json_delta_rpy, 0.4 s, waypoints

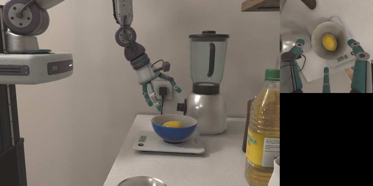R 457 71 156, 50 9 -86, -80 -34 -50, 109, tips 0 -62 124, 53 30 124, -53 31 124. Camera 478 -724 329, -11 98 -19, 99 12 0

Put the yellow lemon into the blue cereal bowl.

{"arm": {"position": {"x": -28.0, "y": -4.6, "z": 22.2}, "rotation": {"roll": 0.9, "pitch": -6.3, "yaw": -0.1}, "grip": 1.00, "thumb": {"thumb_x": 0.0, "thumb_y": -7.2, "thumb_z": -1.3}, "index": {"index_x": 7.3, "index_y": 3.8, "index_z": -1.4}, "middle": {"middle_x": -7.0, "middle_y": 4.2, "middle_z": -1.4}}}
